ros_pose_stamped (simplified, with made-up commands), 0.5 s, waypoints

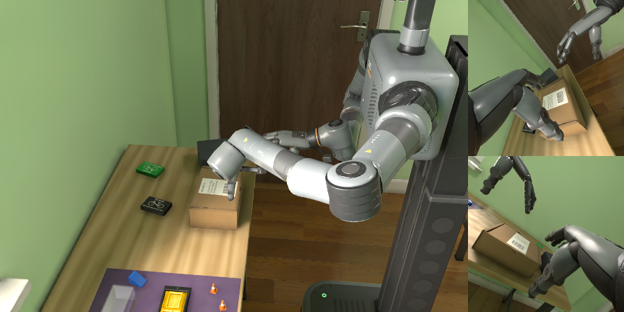R 383 -46 151, 53 -4 -85, 85 -6 53, 96, tips 16 -13 122, 29 107 123, 6 107 124, -18 107 121. L 499 111 188, 4 -23 -97, -18 96 -23, 96, tips 17 13 122, 29 -106 123, 6 -107 124, -18 -107 121. Base. Camera 377 1159 995, 8 -82 -57, -100 -10 0
right_pose: {position: {x: 0.3831, y: -0.0464, z: 0.1505}, orientation: {x: 0.705, y: 0.654, z: 0.187, w: 0.203}}
right_gripper: {position: 0.0960}
right_thumb: {thumb_x: 0.0165, thumb_y: -0.0132, thumb_z: 0.1217}
right_index: {index_x: 0.0291, index_y: 0.1066, index_z: 0.1233}
right_middle: {middle_x: 0.0056, middle_y: 0.1070, middle_z: 0.1243}
right_ring: {ring_x: -0.0180, ring_y: 0.1072, ring_z: 0.1212}
left_pose: {position: {x: 0.4992, y: 0.1109, z: 0.1878}, orientation: {x: -0.093, y: 0.989, z: -0.117, w: 0.010}}
left_gripper: {position: 0.0960}
left_thumb: {thumb_x: 0.0169, thumb_y: 0.0128, thumb_z: 0.1218}
left_index: {index_x: 0.0291, index_y: -0.1064, index_z: 0.1233}
left_middle: {middle_x: 0.0056, middle_y: -0.1070, middle_z: 0.1244}
left_ring: {ring_x: -0.0180, ring_y: -0.1069, ring_z: 0.1215}
base: {forward: 0.0000, left: 0.0000, turn_left: 0.000}

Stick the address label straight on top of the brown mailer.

finished: true
